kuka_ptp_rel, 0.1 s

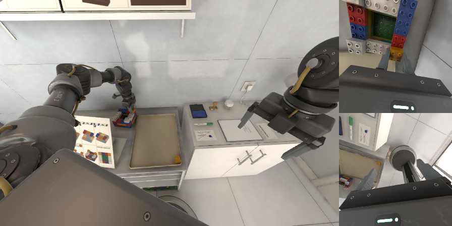R joints 135 24 -103 128 -68 36 -133, 381 -145 404, 0 0 -100, -51 -86 0, 110. L joints 88 48 -114 62 -66 11 31, 565 525 83, 0 0 -100, 97 26 0, 30. Torso joints 750. Base. Camera 124 31 686, 63 27 -73, 39 -92 0

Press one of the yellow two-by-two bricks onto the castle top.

L: GRIP(42.4)
